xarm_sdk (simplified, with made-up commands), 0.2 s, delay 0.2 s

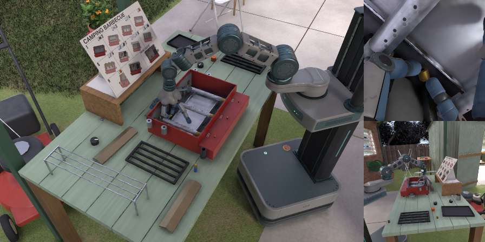R 704 -149 43, 4 6 -100, 72 70 7, 17, tips 0 -20 155, 107 0 151, 0 16 154, -107 0 151. Base. Camera 952 957 1167, -19 -67 -72, -96 28 -1
arm.set_servo_cartesian([703.7, -148.8, 43.4, 175.8, -1.0, 134.3])
arm.set_gripper_position(90)
arm.move_thumb(0.0, -19.7, 155.3)
arm.move_index(107.1, 0.0, 151.2)
arm.move_middle(0.0, 16.4, 154.0)
arm.move_ring(-107.0, 0.0, 150.8)
base.move(0.0, 0.0, 0.0)

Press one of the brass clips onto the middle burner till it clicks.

arm.set_servo_cartesian([703.7, -149.6, 55.3, 175.7, -1.1, 134.2])
arm.set_gripper_position(77)
arm.move_thumb(0.0, -18.6, 154.8)
arm.move_index(111.6, 0.0, 148.4)
arm.move_middle(0.0, 14.4, 154.1)
arm.move_ring(-106.7, 0.0, 150.9)
